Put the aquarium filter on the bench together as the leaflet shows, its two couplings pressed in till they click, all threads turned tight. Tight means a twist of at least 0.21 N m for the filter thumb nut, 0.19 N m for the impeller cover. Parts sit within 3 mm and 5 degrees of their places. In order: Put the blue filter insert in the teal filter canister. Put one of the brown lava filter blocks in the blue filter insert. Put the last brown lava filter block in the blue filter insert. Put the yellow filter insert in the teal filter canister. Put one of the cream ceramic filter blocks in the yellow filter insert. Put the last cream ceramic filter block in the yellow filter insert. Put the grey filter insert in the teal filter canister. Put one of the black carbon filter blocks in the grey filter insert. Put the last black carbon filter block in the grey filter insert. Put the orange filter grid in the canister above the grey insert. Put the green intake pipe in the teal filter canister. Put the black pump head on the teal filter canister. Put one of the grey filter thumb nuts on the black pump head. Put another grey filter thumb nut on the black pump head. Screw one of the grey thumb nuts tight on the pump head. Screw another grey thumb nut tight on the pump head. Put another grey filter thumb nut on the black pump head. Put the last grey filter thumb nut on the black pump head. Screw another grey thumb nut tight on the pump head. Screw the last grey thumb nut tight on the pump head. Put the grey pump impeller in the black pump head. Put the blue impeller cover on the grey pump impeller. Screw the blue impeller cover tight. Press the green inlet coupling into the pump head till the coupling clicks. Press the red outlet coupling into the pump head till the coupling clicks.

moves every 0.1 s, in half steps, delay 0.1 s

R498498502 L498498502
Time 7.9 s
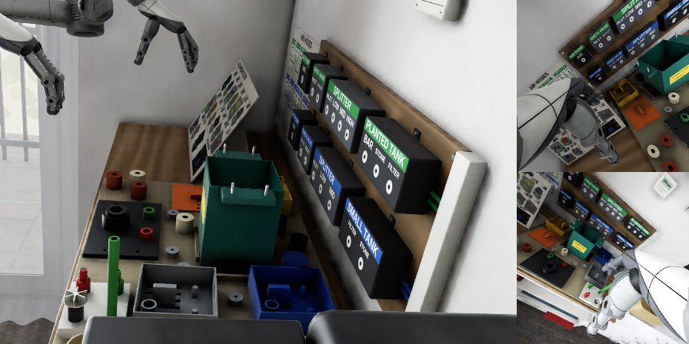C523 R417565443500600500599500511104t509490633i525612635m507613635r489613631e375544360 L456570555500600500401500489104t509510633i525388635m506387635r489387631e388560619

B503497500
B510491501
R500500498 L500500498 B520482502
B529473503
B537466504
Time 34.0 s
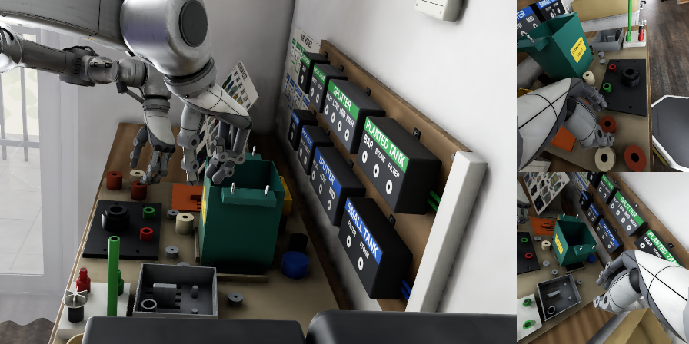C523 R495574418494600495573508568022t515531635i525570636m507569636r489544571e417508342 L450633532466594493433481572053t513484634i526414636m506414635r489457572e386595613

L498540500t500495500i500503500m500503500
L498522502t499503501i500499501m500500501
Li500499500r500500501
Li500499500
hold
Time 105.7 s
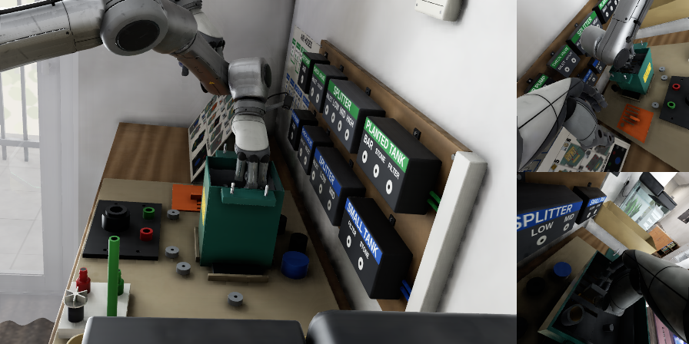C523 R515611486500600500514500401021t515531634i525568635m507568635r489545563e456527450 L476573552492600504411491545053t513484634i526415635m507414636r489457571e399561613

Rt500502500m499501500r500499506 L510508490496498498500
Ri501501500 L531526479490496498500
R498480496e494496508 L551544466484494495500
R498448494m500501500r500500501 L569560456480492493500
R493430480500486500500 L576568450478492491500
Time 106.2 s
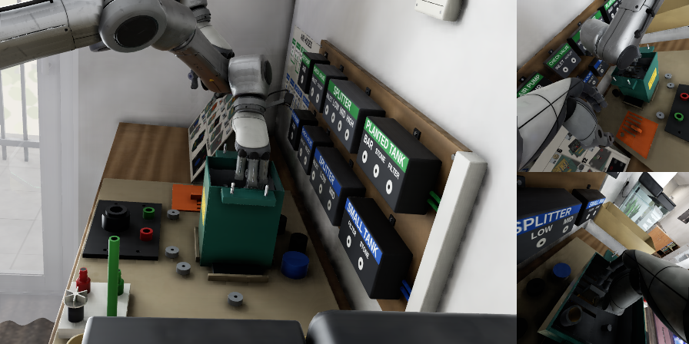C523 R515610486500600500514500401022t515532634i526569635m507569635r489544570e455526451 L483579548494600497410495543053t513484634i526415635m507414636r489457571e403566611

R485432456502460500500 L578570448476492491500
R478444435502444500500 L578570446476492489500
R476458425502438502500e481418393 L578570446476492489500
R476470425502434502500e480434387 L580572448476492487500
R476474427504434502500e478450379 L582574451476494487500
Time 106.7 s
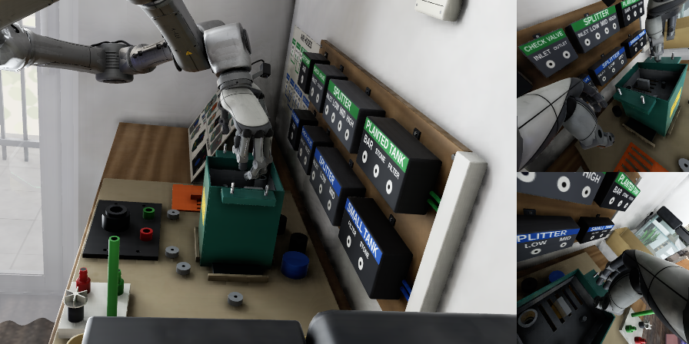C523 R511593472500600501555501417022t515532634i526570635m507570635r489544571e451504430 L508600532502596473407512535053t513484634i526415635m507414636r489457571e414586602

R476472427502434504500e476464373 L576574452478494487500
R476470427502434504500e474476367 L569576454480494489500
R474472425502436502500e470488363 L553574464486496492500
R474472427502436502500e464500363 L531570475494498494500
R474474427502434504500e465526355 L519560481498498496500
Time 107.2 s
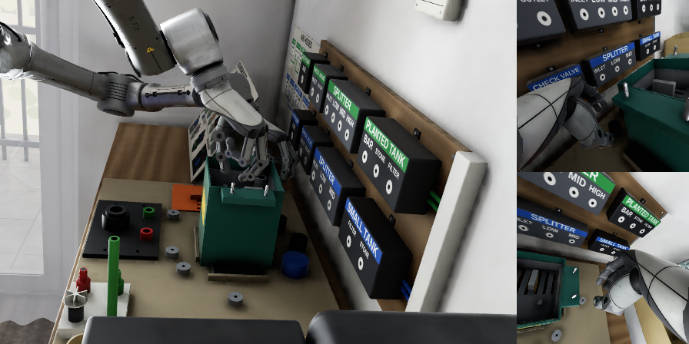C523 R505586452497600501594503466022t515532634i526570635m507570635r489544571e442493394 L526620521510590458407524529053t513484634i526415635m507414636r489457571e421603588

R476472427502434504500e463544355 L517550481
R480472425502436504500 L519542481
R480472427502434504500 L519538481
R478472429500434504500 L514528486
R476472429498436504500
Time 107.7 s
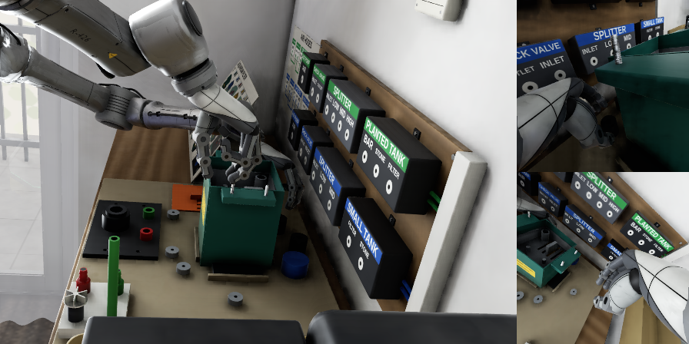C523 R499579432494600498596506529022t515532634i526570635m507570635r489544571e429501357 L532633516511590457408525529053t513484634i526415635m507414636r489457571e423610580

R478472435500440504500 L498500500
R482476445500448504500e467520463
R487484464500466502500
R494490486500486502500
hold
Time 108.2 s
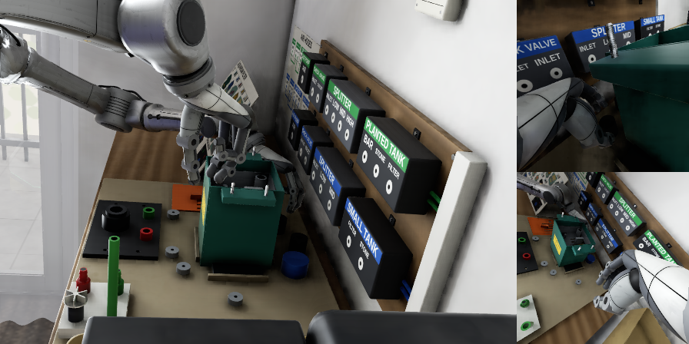C523 R495573418495600495573507568022t515532634i526570635m507570635r489544571e417508342 L532634515512590458408525528053t513484634i526415635m507414636r489457571e423611579

hold
hold
hold
hold
R496496502 L498498504
hold
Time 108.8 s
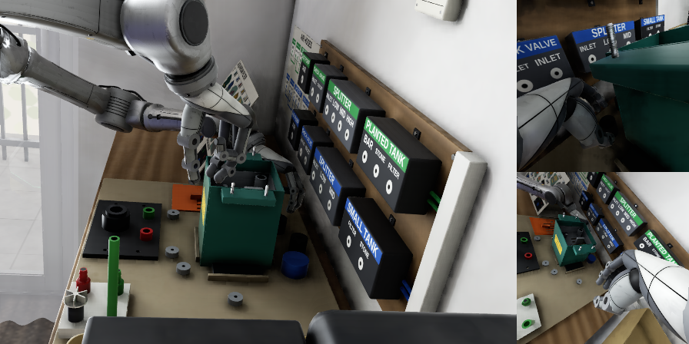C523 R495573418494600495573508568022t515532634i526570635m507570635r489544571e417508342 L532634515512590458408525528053t513484634i526415635m507414636r489457571e423611579

hold
hold
L504512494t500498500i500502500m500502500
L510528488
L508536490498500498500
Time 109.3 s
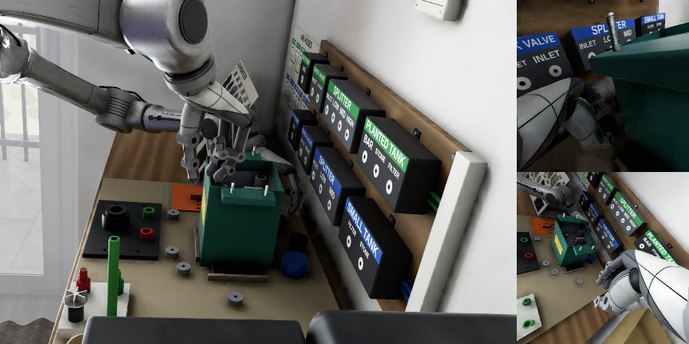C523 R495573418494600495573508568022t515532634i526570635m507570635r489544571e417508342 L533636515511590457408525528051t513483634i526416635m507415636r489457571e423611578

L502534496
L498520500
hold
hold
hold
Lt500498500i500502500m500502500
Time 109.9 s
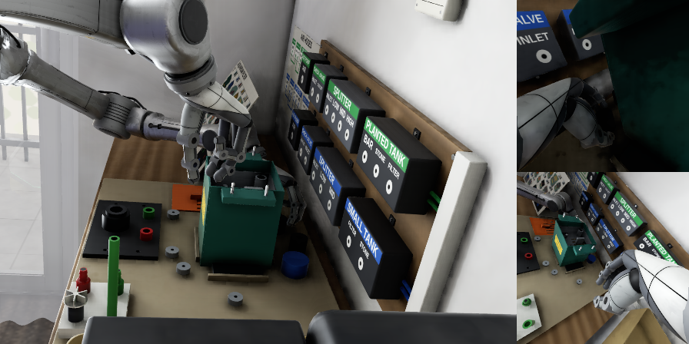C523 R495573418494600495573508568022t515532634i526570635m507570635r489544571e417508342 L534642514512589457408526528050t513482634i526416635m507416636r489457571e423614576

Lt501495500i500505500m500506500
hold
Lt501496500i500505500m500506500
Lt501496500i500505500m500506499
Lt501496500i500505500m500506499
Lt501496500i500505500m500505500
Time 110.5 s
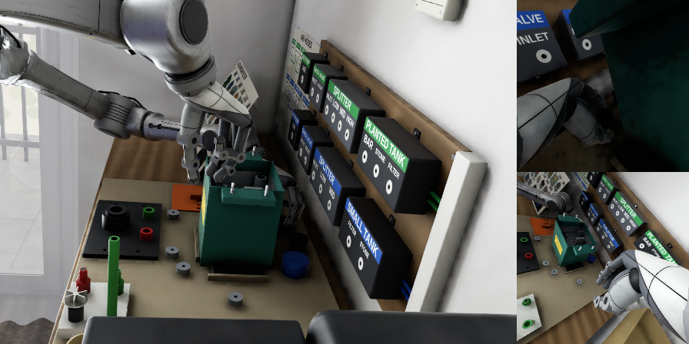C523 R495573418494600495573508568022t515532634i526570635m507570635r489544571e417508342 L534642514512589457408526528036t514476634i526424635m507425636r489457571e423614576

Lt500499500i499500500m500501500
Lt501493499i499502500m500502499r500500499
Lt501486497i499505499m500505498r500500497
L498496502t501483496i499507498m500507497r500500497
L494474506t501485496i499507498r500500497
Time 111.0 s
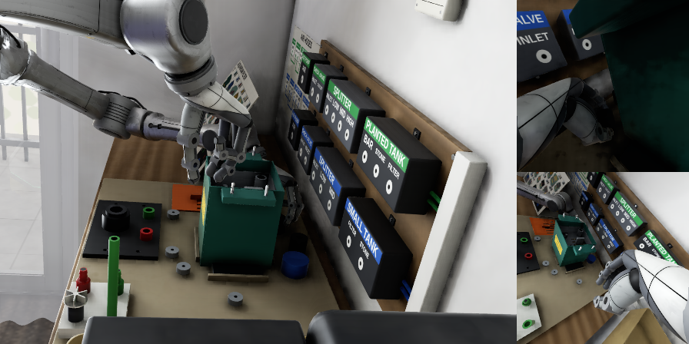C523 R495573418494600495573508568022t515532634i526570635m507570635r489544571e417508342 L534642514512589457408526528032t514474634i526425636m507426635r489457570e423614576

L488450510t501484496i499509498m500509497r500500497
L477442517t501484496r500500497
L471442525t501484496r500500497
L471442525t501484496r500499497
L473440525t501484496r500499497
